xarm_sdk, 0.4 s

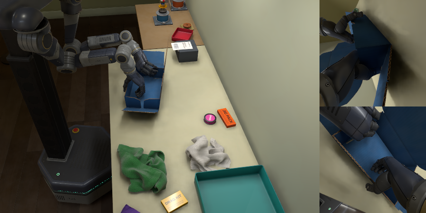R 394 -34 27, -38 -11 -92, 88 25 -39, 47, tips 15 16 124, 21 77 124, 4 78 125, -13 80 121, -28 82 109. L 489 113 35, 79 3 -61, -2 100 2, 0, tips 12 -40 125, 23 -52 125, 4 -53 125, -12 -53 122, -29 -51 109. Base. Camera 652 -1177 1034, -7 72 -69, 99 10 0
right.set_servo_cartesian([393.7, -34.1, 27.4, -156.8, -0.1, 105.7])
right.set_gripper_position(414)
right.move_thumb(14.9, 15.8, 124.1)
right.move_index(20.7, 76.7, 124.4)
right.move_middle(4.4, 78.4, 124.8)
right.move_ring(-12.5, 80.1, 121.4)
right.move_little(-27.7, 81.8, 109.4)
left.set_servo_cartesian([489.0, 113.2, 35.1, 178.0, 52.2, 179.5])
left.set_gripper_position(0)
left.move_thumb(11.7, -40.2, 124.6)
left.move_index(23.3, -52.1, 124.7)
left.move_middle(4.3, -52.5, 124.8)
left.move_ring(-12.2, -52.8, 121.6)
left.move_little(-28.7, -50.9, 109.3)
base.move(0.0, 0.0, 0.0)

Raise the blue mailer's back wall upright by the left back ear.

right.set_servo_cartesian([387.4, -35.5, 6.5, -152.9, -0.2, 106.4])
right.set_gripper_position(645)
right.move_thumb(15.0, 15.7, 125.1)
right.move_index(26.7, 109.0, 122.0)
right.move_middle(1.4, 97.4, 127.8)
right.move_ring(-12.6, 79.9, 121.4)
right.move_little(-27.5, 82.2, 109.5)
left.set_servo_cartesian([484.9, 113.6, 16.4, 177.8, 54.9, 179.9])
left.move_thumb(18.6, -73.1, 108.7)
left.move_index(20.1, -38.9, 118.6)
left.move_middle(4.9, -44.7, 120.8)
left.move_ring(-11.7, -49.0, 120.3)
left.move_little(-27.2, -50.0, 108.9)
base.move(0.0, 0.1, 0.0)
